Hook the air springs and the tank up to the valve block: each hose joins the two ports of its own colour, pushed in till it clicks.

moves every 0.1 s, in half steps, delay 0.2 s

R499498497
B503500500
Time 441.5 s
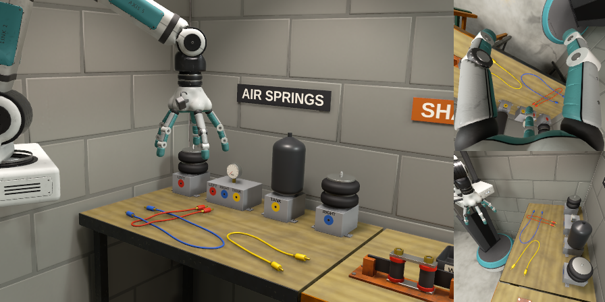C512 R481562547500600500452500588158t500410647i585472647m553573647r447573647l415472647e391456529

B511499500
R500500500 B522497500
B532495500
B540494500
B545494500
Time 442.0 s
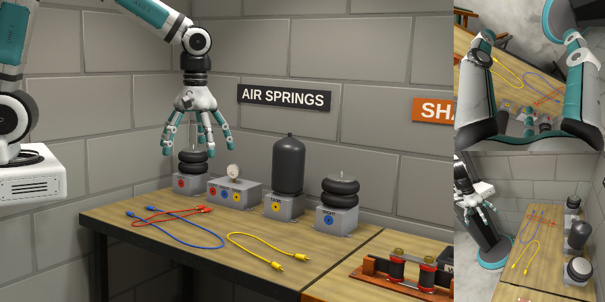C512 R486562549501600500452500588158t500410647i585472647m553573647r447573647l415472647e395456531

B546494500
B543495500
B538495500
B532496500
B523497500
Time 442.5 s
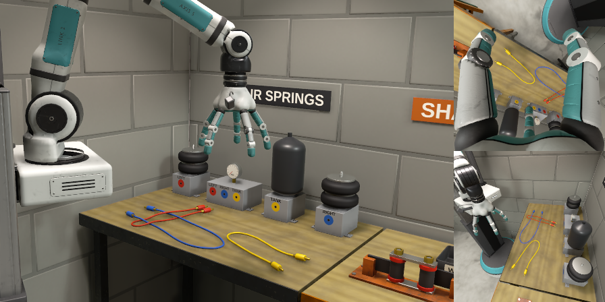C512 R510562558500600500452500588158t500410647i585472647m553573647r447573647l415472647e417456539

B512499500
hold
hold
hold
hold
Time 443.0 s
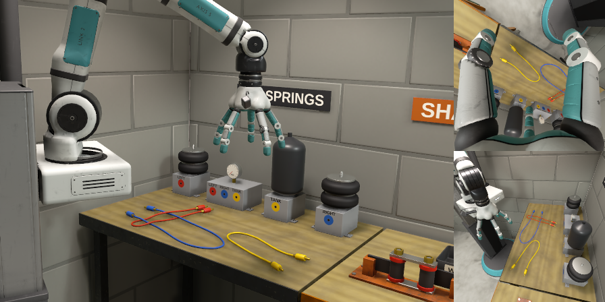C512 R517562561500600500452500588158t500410647i585472647m553573647r447573647l415472647e427456543

hold
hold
hold
hold
R504506500505514499500t500501500i499500500m499499500r501499500l501500500
